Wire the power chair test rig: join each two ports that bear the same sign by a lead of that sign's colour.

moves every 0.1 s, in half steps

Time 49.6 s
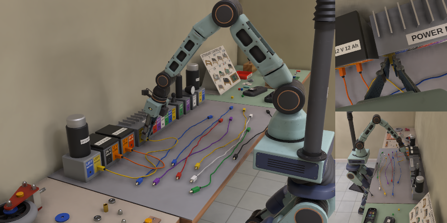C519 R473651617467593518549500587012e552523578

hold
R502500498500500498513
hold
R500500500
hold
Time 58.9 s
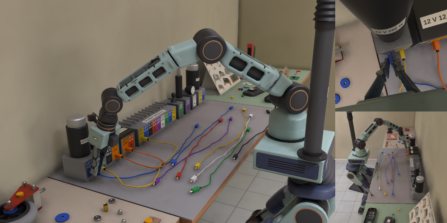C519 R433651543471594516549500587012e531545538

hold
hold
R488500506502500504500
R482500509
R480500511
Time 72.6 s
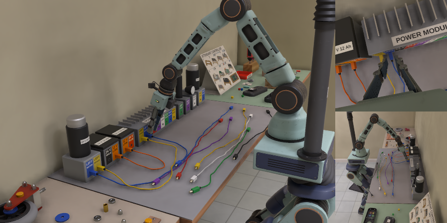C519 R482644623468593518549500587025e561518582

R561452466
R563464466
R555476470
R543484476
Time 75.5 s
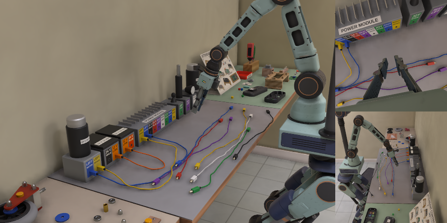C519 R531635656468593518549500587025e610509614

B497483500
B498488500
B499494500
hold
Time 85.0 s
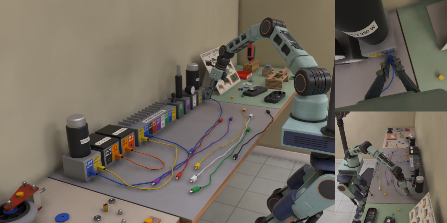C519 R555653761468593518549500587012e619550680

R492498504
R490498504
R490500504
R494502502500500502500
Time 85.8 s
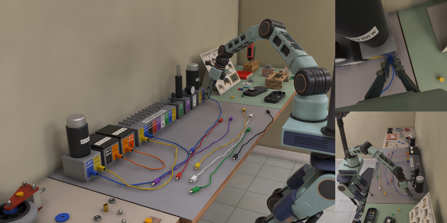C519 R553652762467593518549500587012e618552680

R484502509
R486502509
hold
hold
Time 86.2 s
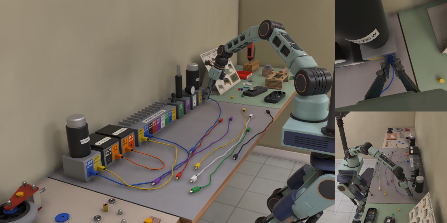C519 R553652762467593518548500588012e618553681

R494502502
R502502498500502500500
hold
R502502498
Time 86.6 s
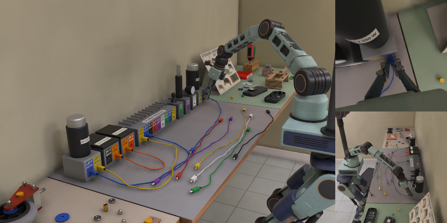C519 R553652762467593518549500587012e618552680

hold
hold
R500502500500500498513
hold
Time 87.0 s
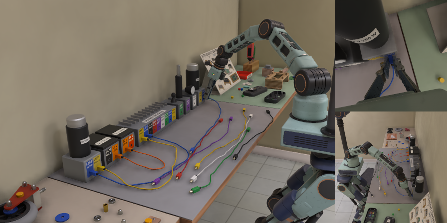C519 R553653762468593518549500587017e618552680

hold
R500494500500498500500
R506470490500492500500
R509448478500482500500
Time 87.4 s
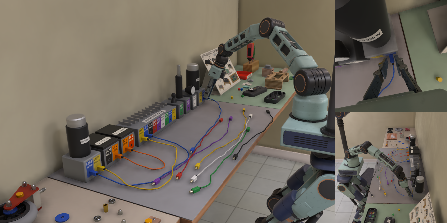C519 R554649760467593517545499589025e619550680

R502446446500474500500
R487462416498470500500
R476480397498468500500
R472494395500468500500
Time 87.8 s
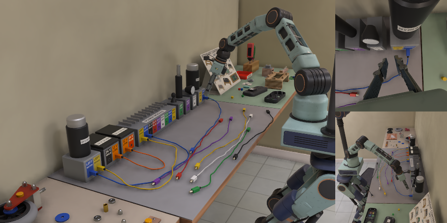C519 R551642742464593509524500597025e624539673

R470502395500470500500e513466475
R470502395498472500500e509472478
R468502393498472500500e503474476
R468502391498472498500e499476476
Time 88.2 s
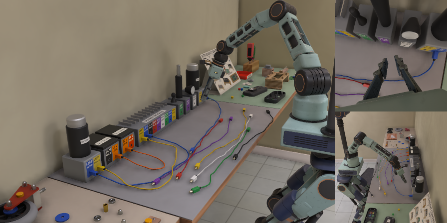C519 R544642719463593502503499600025e626532667

R468502393498472498500e497480478
R470502393498470500500e495482480
R470502395498470500500
R468502395498472500500
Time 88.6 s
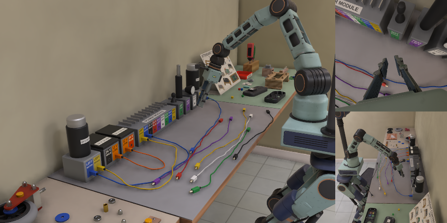C519 R538642696464593493481500598025e624527662

R468502395498472500500
R468502393500472500500
R470500395500472500500
R468500393498470500500
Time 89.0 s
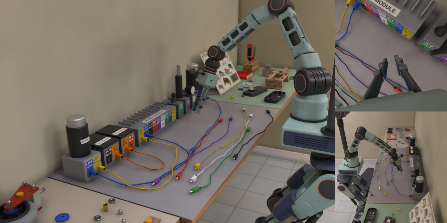C519 R531642672466593486461500592025e621524658

R470502395498472500500
R468504393498472500500
R468502395500472500500
R468500395500472500500
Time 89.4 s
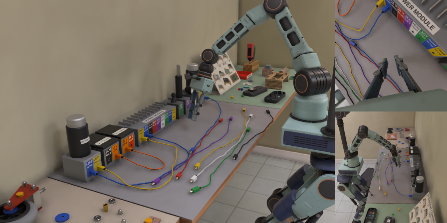C519 R524643649470593479442500581025e615524654

R470500395498472500500
R470502393498472500500
R468502397500472500500
R468500393500472500500
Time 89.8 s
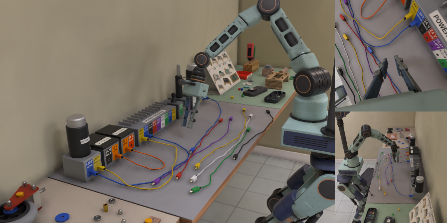C519 R517643626476593473426500567025e606525650

R470500397498472500500
R472502405498474500500
R475502419498478502500
R482500441500484502500
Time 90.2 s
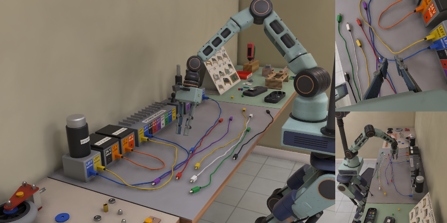C519 R512644607481593468415500553025e596527646

R491500466
hold
hold
hold
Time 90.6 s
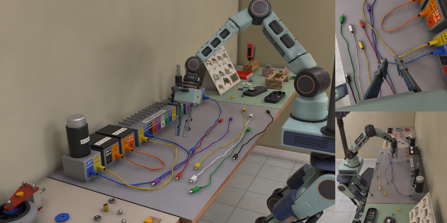C519 R511644604481593468414500551025e594528644

R514500497500494500500
R530498495500486500500
R538498493500482500500
R540500490500482500500
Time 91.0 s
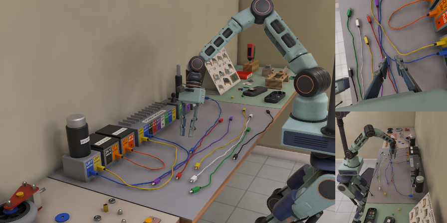C519 R517643603484593466409500542025e597527646

R534500493500484500500
R528500493500486500500
R516500495
hold
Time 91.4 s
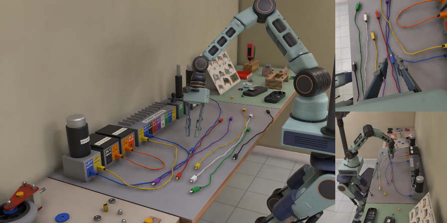C519 R522643601487593465406500535025e599526647

hold
hold
R500522502498498498492
R500546502
R500556502
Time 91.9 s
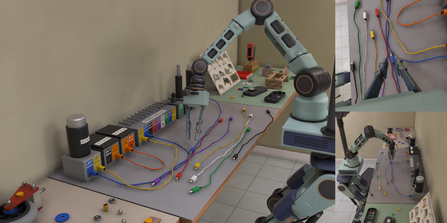C519 R522648602488593464406501534020e597529649

R502552500
R500540500502500502500
R500528500
R502514500
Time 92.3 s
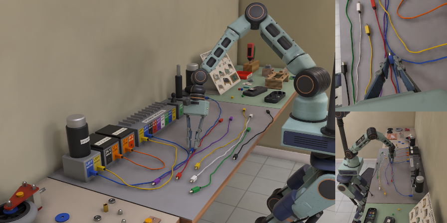C519 R522657602488593465406500534017e592533650

R500504500500500500500
R500500500
hold
R500500500500500500483
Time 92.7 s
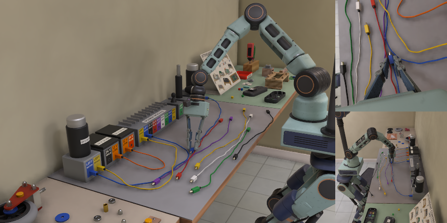C519 R523658602488593465406500534017e592534650

hold
hold
hold
hold
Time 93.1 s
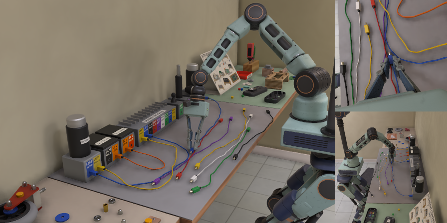C519 R522658602488593465406500534013e592534650

hold
hold
hold
R500474502500510500500
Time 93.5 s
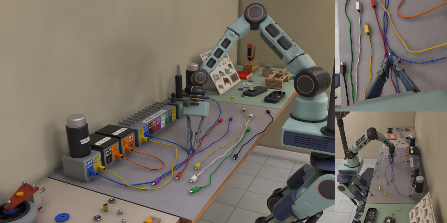C519 R522657602487593465406501535012e592534650

R500450506500522500500
R501446520500530500500
R497458532500536500500
R496472544500538498500
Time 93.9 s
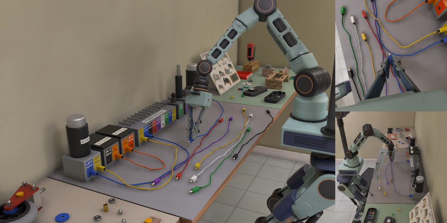C519 R522647607479593469417500556012e600525645

R494482550500538500500
R494492556500538500500
R494496558500538500500
R494496558500538500500
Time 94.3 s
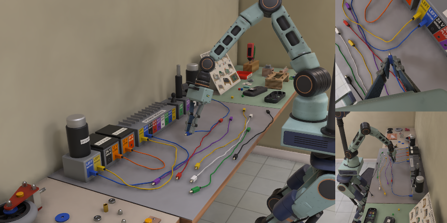C519 R521645619471593476437500577012e605521643

R494496560500540500500
R494498560502538500500
R492498558502538500500
R492496556500538500500
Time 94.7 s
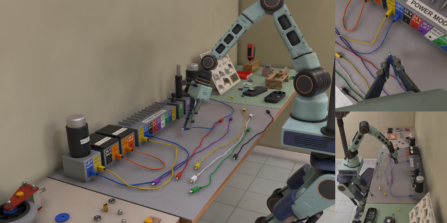C519 R519645632466593485462500592012e606519640

R492496558500538500500
R494496560500538500500
R492498558502538500500
R492498558502538500500
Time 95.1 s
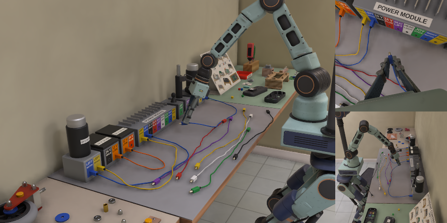C519 R518644645463593496490500599012e606517636

R492496558502538500500
R494496558500540500500
R494498558500538500500
R490502558502538500500
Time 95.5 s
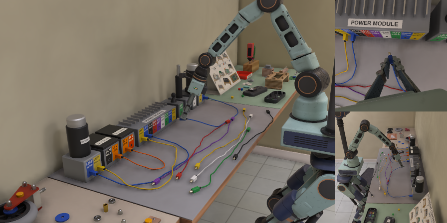C519 R516643658463593507519500598012e602517633

R488506556502538500500
R482516553500536500500
R480528549500534500500
R477536537502526500500
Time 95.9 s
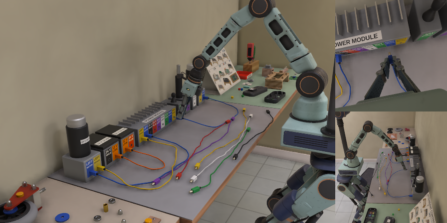C519 R512648669467593516544500590012e594521630

R479536521502516500500
R488522510
hold
hold
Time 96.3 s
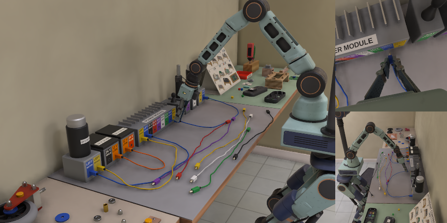C519 R510652671468593518549500587012e588525630

R500500498
hold
hold
R494500506
R488498510498502500500
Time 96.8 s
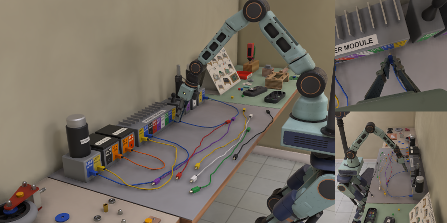C519 R509652671468593518548499587012e588525630

R486500511
R486500509500500500500
R488500506
R488498506
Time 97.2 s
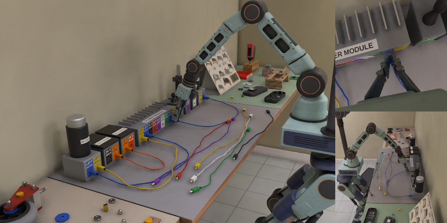C519 R507652673469593517549500587012e587527632

R486496509
R486494509
R484496509502500506500
R482498511
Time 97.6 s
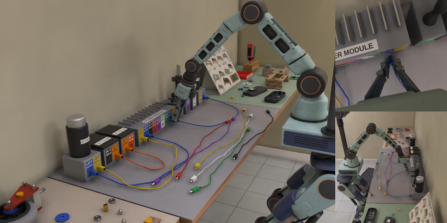C519 R507652673470594517549500587012e586527632

hold
R482498511504500506500
hold
hold
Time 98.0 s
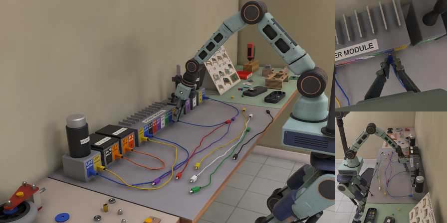C519 R507652673470594517549500587012e586527632

R492500504
R502502500502500504500
R504502498
R504502498
